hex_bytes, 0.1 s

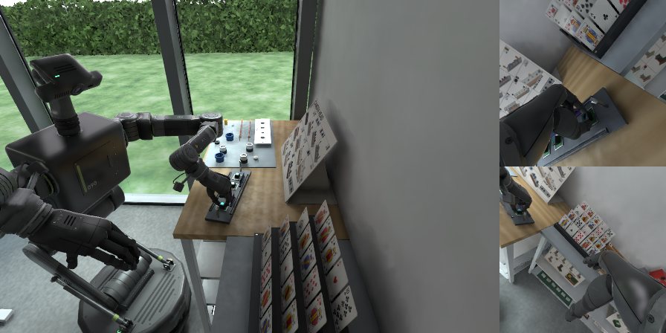R -298 422 322, 1 100 0, 99 -1 16, 96, tips 15 -12 123, 21 106 124, 4 106 125, -13 107 122, -28 104 102. L -114 618 700, 6 98 17, -97 2 23, 6, tips 15 -31 124, 16 -59 126, 6 -44 66, -10 -42 59, -22 -41 53. Base. Camera 654, -1 55 83, 100 3 0

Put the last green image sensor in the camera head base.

80080080080080080000080080080080080080080080080080080080080080080080180080C800800800FFF80D7BF7E88128357E68007F87F37F37F67ED7F47F67F8800800800
